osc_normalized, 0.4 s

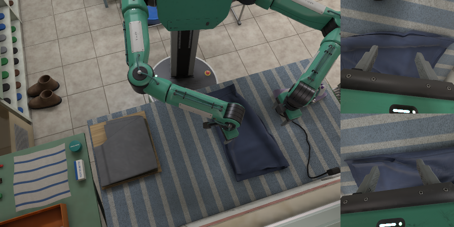R 646 96 979, 0 -1 -100, -96 -29 0, 77. L 585 357 995, 1 0 -100, 97 23 1, 77. Base. Camera 973 -144 2037, -38 2 -93, 6 100 -1

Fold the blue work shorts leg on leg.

[-0.023, 0.075, -0.171, -0.003, 0.003, -0.026, -0.28, -0.001, -0.026, -0.195, 0.000, 0.000, 0.000, -0.31, 0.000, 0.000, 0.000]
